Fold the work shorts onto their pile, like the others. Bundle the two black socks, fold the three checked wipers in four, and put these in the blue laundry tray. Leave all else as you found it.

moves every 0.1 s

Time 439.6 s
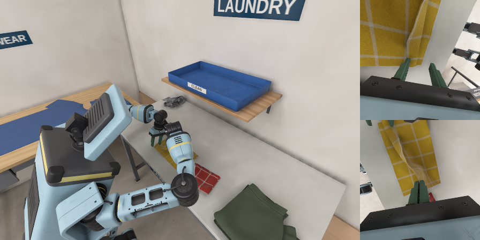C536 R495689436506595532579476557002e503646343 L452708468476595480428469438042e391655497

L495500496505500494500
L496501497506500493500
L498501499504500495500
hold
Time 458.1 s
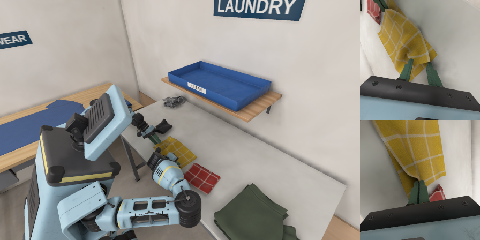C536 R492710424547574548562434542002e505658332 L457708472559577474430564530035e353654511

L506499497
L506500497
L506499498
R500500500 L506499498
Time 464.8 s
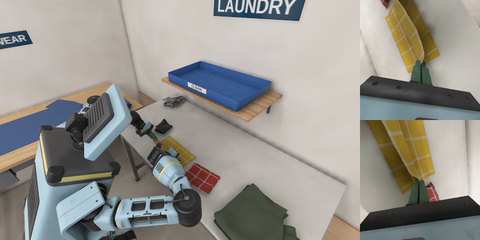C536 R493702423546574549562434542002e505652330 L454701472562578490423563511002e351648511

R494521494503501497500 L494520494502500497500
R497514496502500498500 L496513496
R499504499
hold
hold
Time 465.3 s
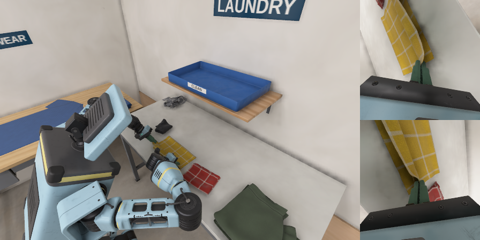C536 R492707421548572550561431540002e505656329 L452705471563577491424564511002e350651511

hold
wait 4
R502487503498500501500 L503488503499500501500
R505475506496500503500e500480503 L505476506498500503500e504483500
R507471507496500504500e499477503 L506472508497500504500e505481498
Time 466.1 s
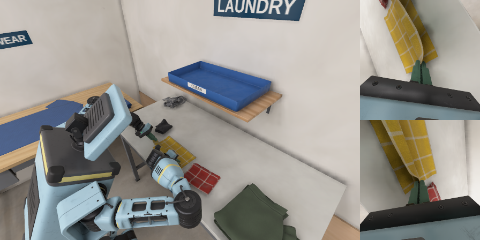C536 R493701423546574548562434542002e505652330 L453700472562578490423563510002e350648511

R508473508496500504500e499481503 L507474508497500504500
R510474510496500504500e499483504 L509475509497500504500
R511476510496499504500 L511476510497500504500
R512475512496499504500 L513476511496500504500
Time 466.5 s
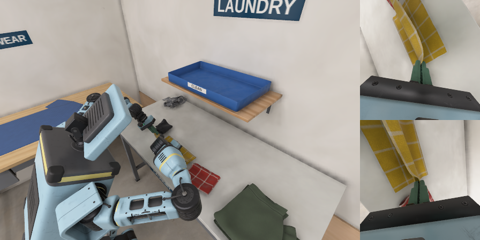C536 R497691426542579545566440545002e505644332 L457690476557581486419559508002e354642510

R513476513496500504500 L514477513496499504500
R515478514496500504500 L515479514497500504500
R516480515497499504500 L516481515497500504500
R517484516497499504500 L517484516497500504500
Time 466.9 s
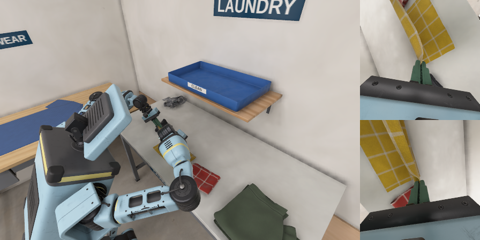C536 R504680433535585540569448550002e503640337 L464679482551584481415553504002e361639508

R518487517496500504500 L518487517497500504500
R520490518496500504500 L520490518498499503500e522494493
R521492520497499504500 L521493519498499502500e525495492
R521495520498499503500e494496522 L522496519498500502500
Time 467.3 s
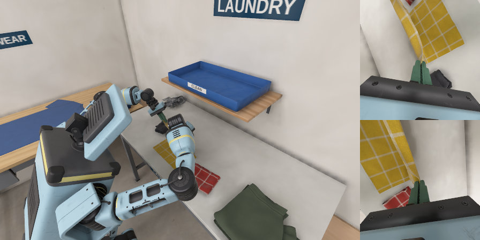C536 R512676439530589535572455553002e502639346 L471675489547585478413549502002e370638505

R520500519498500502500 L521500519
R520507519498500502500 L521508519499499501500
R518515517 L519515517
R512510511 L512511510500500501500
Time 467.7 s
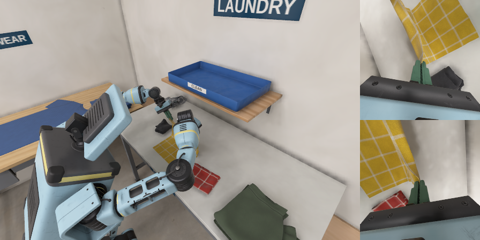C536 R522679449526591532574460555002e499639355 L482678497545586476411546500002e381641501

R504504503
hold
L499499500
L500500501
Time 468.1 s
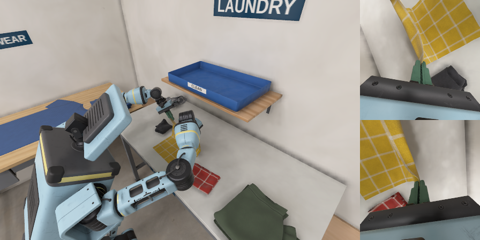C536 R523680449526591533573459554002e499640356 L482678498545586476411546501002e382641500

hold
L500500501
L500499501
hold
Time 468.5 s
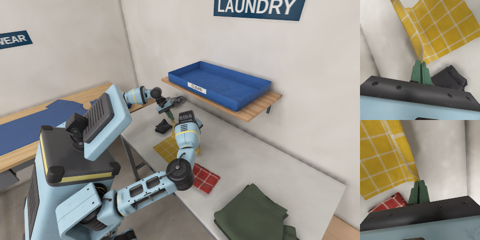C536 R523680449526591533573459554002e499640356 L482678498545586476411546501002e383641500

hold
hold
R492499492 L492499492
R484498485 L484498484500500499500
R481497481501500499500 L480497481
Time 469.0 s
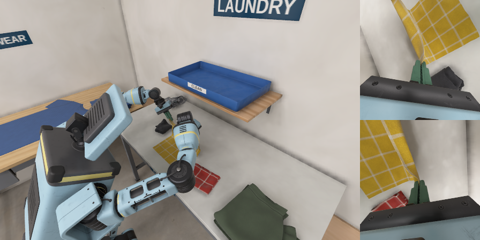C536 R519679446526591533573459554002e500640352 L479678495545586476412547501002e378641502

R481499482502500499500 L480499482501500499500e476495508
R482503482502500499500 L481502483501500498500e477494507
R482505482502501498500 L481504483502500498500
R482506483502501497500 L482505483502500498500
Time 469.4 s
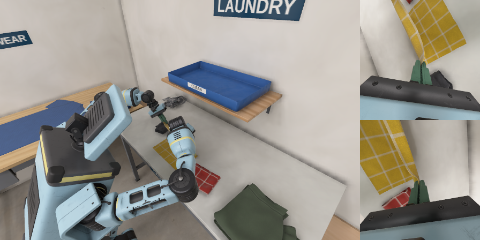C536 R511680438529589536572455552002e503640343 L471678488548585479413550502002e368639506

R483506484503500496500 L483506484502500497500
R484511485503500496500 L484511486502500497500
R485515486504501496500e503504484 L485514487503500497500
R486517487504501496500 L486516487503500497500
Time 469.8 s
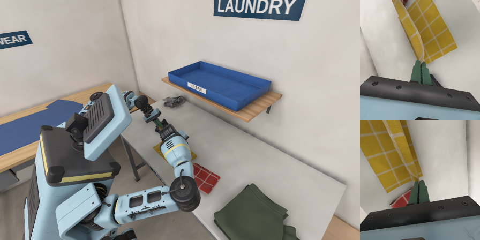C536 R503684432535584540569447549002e504641336 L464683481552583482416554504002e360640508

R487518488503500496500 L487518488503500496500
R489520488503500496500 L488520489503501496500
R489520489504501496500 L489519490503501496500
R490520490504501496500 L489520490504500496500e489504502
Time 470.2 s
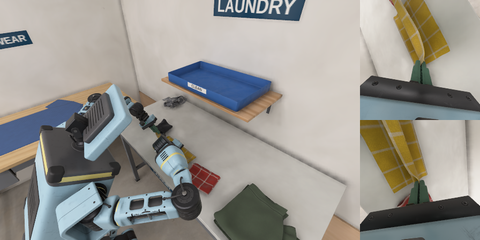C536 R498692427541580545566440545002e505646331 L458691477557581485419559507002e354644510

R490521490503501495500 L490521490504500496500
R491522491503501496500 L491521492503500496500
R493524492503501497500 L492523493502500497500
R494523493503500497500 L493523493502500497500
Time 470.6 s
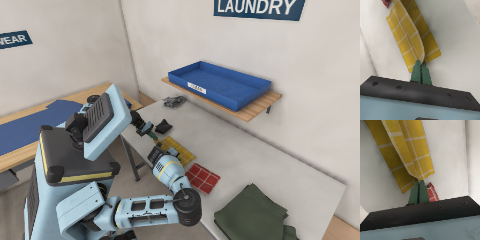C536 R493702423546575548563435542002e505652330 L454700473562578489423563510002e351647510

R494522494503500497500e500514499 L494522494
R496514497502500498500e500506501 L497514497501500499500
R499505499e500502500
hold
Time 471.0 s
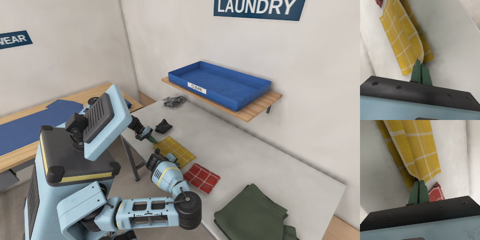C536 R492708422548572550561431540002e505656329 L453707471564577491424564511002e350651511

hold
hold
hold
hold
R505488504498500501500 L503488504499500501500
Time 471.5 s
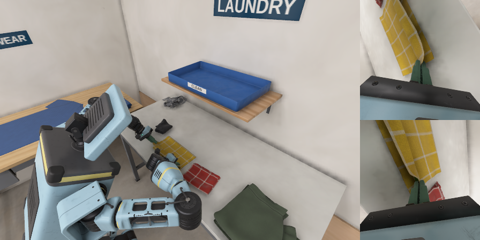C536 R492708422547573550561432540002e505656329 L453706471563577490424564511002e350651511

R509476509497500503500 L507476508498500503500
R511472511496500504500e500490503 L510473511497500504500e506482498
R512474511496500503500e498482507 L511474512497500503500e506484497
R513476512496500503500e498476507 L513476512497500503500
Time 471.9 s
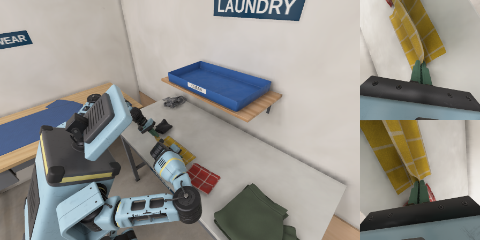C536 R497696426544578546565438544002e505649331 L457695476559579487421560508002e352644510

R514476514496499504500 L514477513497500504500
R516478515496499505500 L515478515496500505500
R517480516496500504500 L516480515496500505500
R517480517497500504500 L517481516497500504500
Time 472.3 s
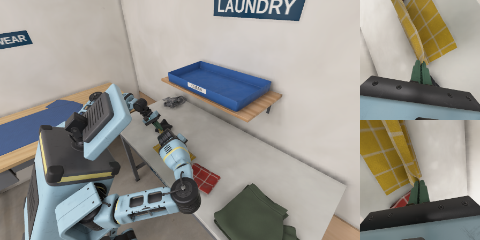C536 R505687433538583541568445548002e504643336 L464685482553583482417555505002e359640508

R518481517497499504500 L518482517497500504500
R519483517496499504500 L519484517497500504500
R519484518495499505500 L520485517497499504500
R520487519495500505500 L520488518497499504500
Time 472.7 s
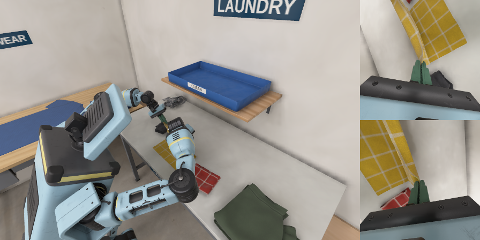C536 R512680440531588537571453552002e502639344 L472679489549585479414550502002e368639506

R521492519496500505500 L521492519498500503500
R521499520498500503500 L522500520498500502500
R520505520499500502500 L521506519e525503490
R513505512e496502514 L513505512500499501500
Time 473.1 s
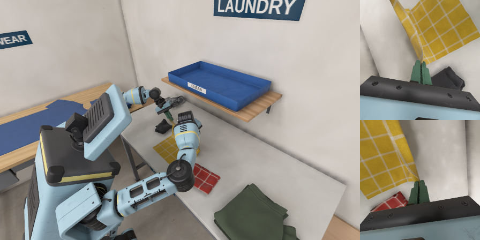C536 R522680449526591532574460554002e500640354 L482679497545586476411547501002e380640501

R504502504e498496504
R500498500500500499500e499496500 L500499500
R499501499 L499502499500500500500
hold
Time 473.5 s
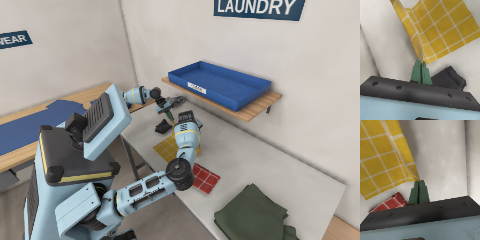C536 R522680449526591532574459554002e499639356 L482679498545586476411547501002e381640501

hold
hold
L500499500
hold
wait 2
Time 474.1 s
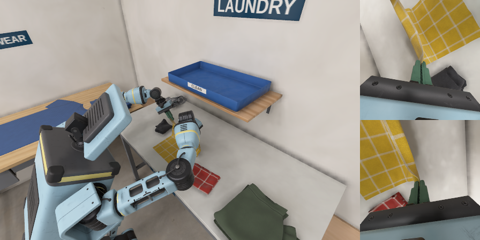C536 R522680449526591532574459554002e499639355 L482678498545586476411547501002e381640501

R494505494501500499500 L494505494
R488509488502500498500 L488510489501500499500
R485512486502500498500 L485512487501500498500
R485512487502500498500 L485512487501501498500
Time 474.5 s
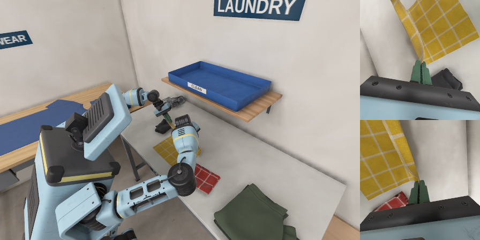C536 R518683445529589535572456553002e501640350 L478682494547585477412548501002e376641504

R486513487503500498500 L486513488502501498500
R487513487503500498500 L486513488502500497500
R487513487503500497500 L486512487502500497500
R487514487502500497500 L486513488502500497500
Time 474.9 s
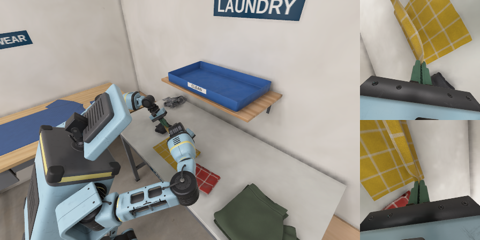C536 R513688440532587538571451551002e503643342 L472687489550584479414551503002e367643507

R487514487502501497500 L487514488502500498500e485502504
R488514488503501497500 L487514488502500498500e487500503
R488514488503500496500 L487513488502500497500e486500503
R487514487503500496500 L487513488502500497500e487503503
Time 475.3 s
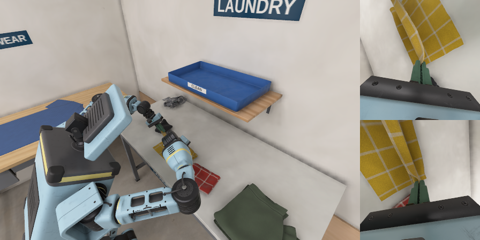C536 R506695434538583542568445548002e504646337 L466693483554582482417555505002e361644509

R487514488503501496500 L487513489503500497500
R488514488503501496500 L487514489503500497500
R488514488503501496500 L488513489503500497500
R487514487503500496500 L488514488503500497500
